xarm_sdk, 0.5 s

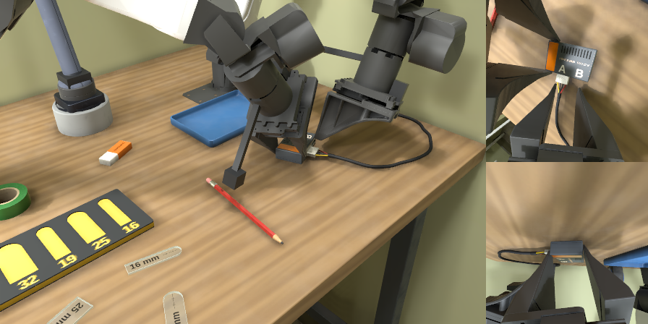R 354 177 821, -11 64 -76, -92 -35 -16, 45. L 375 234 839, -5 -39 -92, -35 87 -36, 31. Camera 765 -277 1205, -63 55 -55, 67 74 -3
right.set_servo_cartesian([353.6, 177.0, 820.8, -168.1, 39.3, -61.6])
right.set_gripper_position(515)
left.set_servo_cartesian([374.8, 234.4, 839.4, -158.8, -10.2, -162.0])
left.set_gripper_position(350)

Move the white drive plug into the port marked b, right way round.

right.set_servo_cartesian([353.5, 176.9, 820.7, -168.1, 39.3, -61.6])
right.set_gripper_position(401)
left.set_servo_cartesian([375.7, 227.4, 832.4, -158.8, -10.5, -162.0])
